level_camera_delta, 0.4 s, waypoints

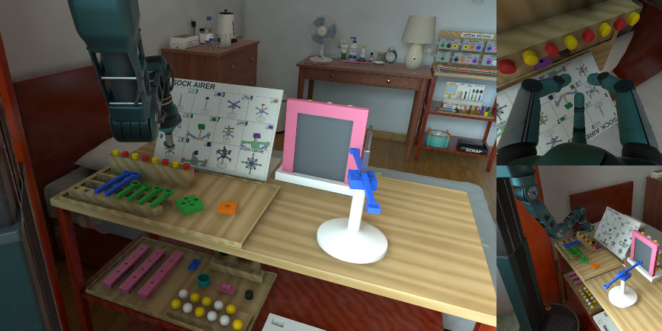R -246 411 1087, -17 75 63, -43 -64 64, 31, tips 0 -24 152, 21 12 153, -21 12 152. Base. Camera 1340, 1 42 91, 100 -3 0

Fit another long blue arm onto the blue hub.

R408543462459443473501t500499500i500500500m499501501 B500500500
